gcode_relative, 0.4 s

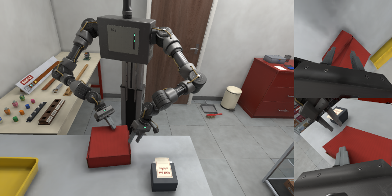R 526 82 149, 36 72 -60, 89 -45 0, 0. L 569 220 126, 33 -32 -89, 68 -57 45, 47. Base. Camera 1167 385 809, -83 -15 -54, -23 97 7

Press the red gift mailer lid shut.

T1 G91 G1 X-6.3 Y-2.2 Z-36.9 A0.0 B0.0 C0.0 S0.2
T2 G91 G1 X6.6 Y53.0 Z5.4 A-8.5 B-1.9 C13.3 S37.5
